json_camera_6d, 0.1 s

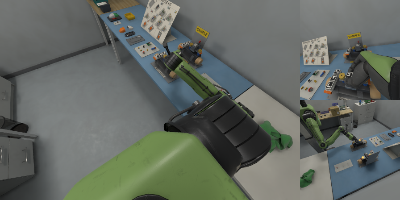R 124 -291 668, -38 -25 89, 86 -45 24, 9, tips 15 30 124, 15 63 125, 7 45 63, -10 43 56. Base. Camera 614, 0 -48 -88
{"arm": {"position": [0.124, -0.291, 0.668], "rotation": [-0.344, -0.857, -0.383, 0.860, -0.452, 0.239], "gripper": 0.009, "thumb": [0.015, 0.030, 0.124], "index": [0.015, 0.063, 0.125], "middle": [0.007, 0.045, 0.063], "ring": [-0.010, 0.043, 0.056]}, "base": [0.000, 0.000, 0.000]}

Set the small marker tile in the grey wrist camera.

{"arm": {"position": [0.124, -0.292, 0.670], "rotation": [-0.349, -0.855, -0.385, 0.855, -0.458, 0.243], "gripper": 0.000, "thumb": [0.015, 0.038, 0.122], "index": [0.016, 0.055, 0.123], "middle": [0.007, 0.045, 0.063], "ring": [-0.010, 0.043, 0.056]}, "base": [0.000, 0.000, 0.000]}
